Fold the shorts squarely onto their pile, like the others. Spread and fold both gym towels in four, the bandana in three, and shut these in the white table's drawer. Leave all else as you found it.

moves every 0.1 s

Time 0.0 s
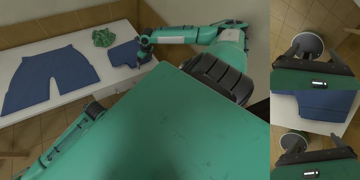C561 R523665394501600500567500574110e604583358 L465684292501600500567500574110e407636219 E452560

R500499499 L500499499
E509498
E532493
E564487
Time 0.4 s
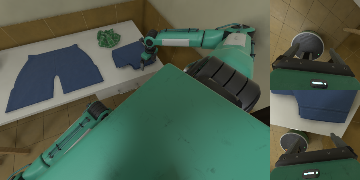C560 R534665392500600500572500569110e613583350 L469684295501600500572500569110e407637226 E456559

E597480
E622475
E635472
E633473
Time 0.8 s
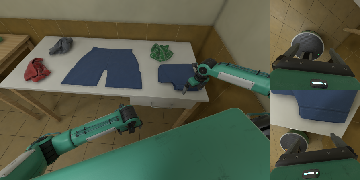C554 R610667356500600499597500524110e657585281 L505686304500600499597500524110e417638275 E486553

E618476
E589482
E554489
hold
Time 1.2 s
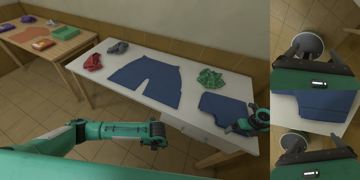C549 R648669309500600499599500487110e665587221 L532687299500600499599500487110e439640304 E508549

hold
hold
hold
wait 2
R491496513500504500460 L505494496500504500460
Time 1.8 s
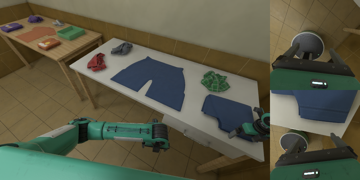C549 R649669306500600499599500485110e664587218 L533687298500600499599500485110e440640305 E509549

R484494527500507500460 L511488492500507500460
R481494533500509500460 L514485492500509500460
R481495533500509499465 L515485492500509500467
R481494532501508499500 L514485491500509500500
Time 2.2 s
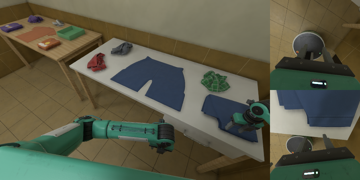C549 R642667319500600499596500473049e659601229 L539682295500600499596500473050e447638307 E509549

R481494532501508500500 L513485491501508500500
R481494531500509500500 L514486492501508499500
R481494532500509500500 L514486492500509500500
R481494532501509500500 L513485491500509500500
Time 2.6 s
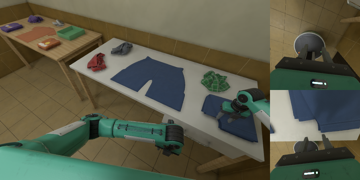C549 R634665334500600499592500460050e653611243 L545676291500600500592500461050e455636309 E509549

R481495531501508500500 L513485491500508500500
R481494531500508500500 L514486491500508500500e519490506
R481494532500509499500 L514486492500509500500e520484512
R482494532501509499500 L514485492500509500500e520480515
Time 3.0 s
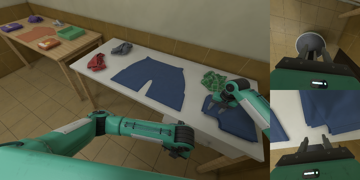C549 R626663348500600499586500449050e645617258 L552670288500600500586500449050e463632312 E509549

R482494532501509500500 L514485491500509500500e520482512
R481494532500508500500 L514485491500509499500e519481511
R481494532500508500500 L513486491500508499500e519479512
R481493532501509500500 L513485492500508500500e520481508
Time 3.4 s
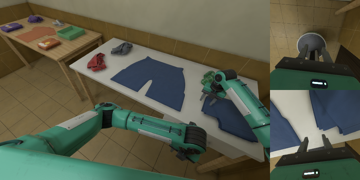C549 R618661363500600499578500438050e635618272 L558663284500600500578500438050e472623317 E509549

R482494529501508500500 L512486492500508500500
R489496517501505499500 L508491494500505500500
hold
R499499499500500500500
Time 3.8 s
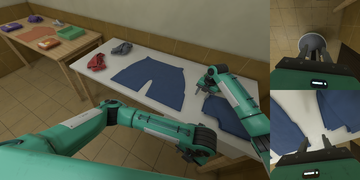C549 R614660371501600500573500432050e630618280 L562660282500600500573500432050e478620317 E509549

hold
hold
hold
hold
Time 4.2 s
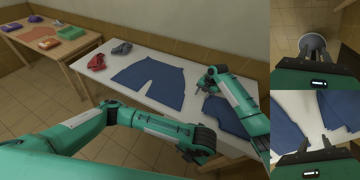C549 R614660371500600500573500432050e630618280 L562660282500600500573500432050e477620317 E509549

R499498498 L498499499
R498497497
L498499499
hold
hold
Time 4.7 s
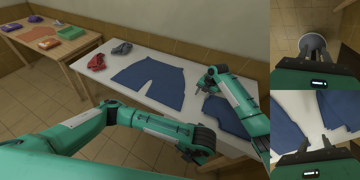C549 R613659370500600500573500432050e630618280 L562660282500600500573500432050e477620317 E509549

hold
B505498502
B513494505
B521489508
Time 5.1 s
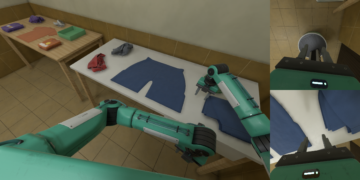C549 R614659371500600500573500432050e630618280 L562660283500600501573500432050e477620318 E509549

B529485511
B538482513
B544480516
R499499500 B548478518
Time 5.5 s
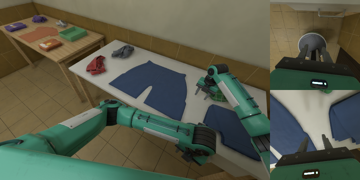C549 R613660371500600500573500432050e628618277 L562660283500600500573500432050e476620316 E509549

B552475520
B555474520
B556474520
B555475520
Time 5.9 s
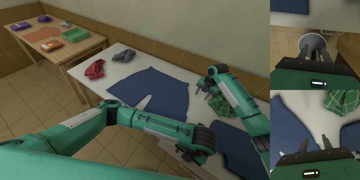C549 R613660371500600500573500432050e628618276 L562660282500600500573500432050e475620315 E509549

B553475520
B549477518
B544479516
B537482514
